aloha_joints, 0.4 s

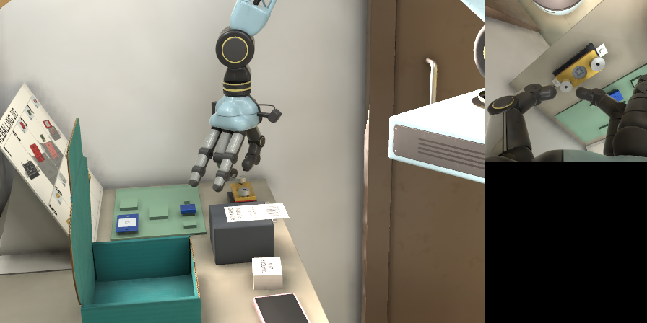R joints -13 37 17 119 -23 27 -58, 561 254 68, 0 0 -100, -25 97 0, 32, tips 0 -29 158, 30 125 157, 0 27 160, -30 125 157. Torso joints 585. Camera -704 1350 642, 72 -62 -31, -66 -75 -3
[-0.226, 0.648, 0.295, 2.077, -0.395, 0.472, -1.007, 0.21, 0.000, -0.029, 0.158, 0.030, 0.125, 0.157, 0.000, 0.027, 0.160, -0.030, 0.125, 0.157, 0.585]

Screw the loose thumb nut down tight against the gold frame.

[-0.193, 0.680, 0.334, 2.077, -0.470, 0.455, -1.209, 0.21, 0.000, -0.029, 0.158, 0.030, 0.125, 0.157, 0.000, 0.027, 0.160, -0.030, 0.124, 0.158, 0.586]
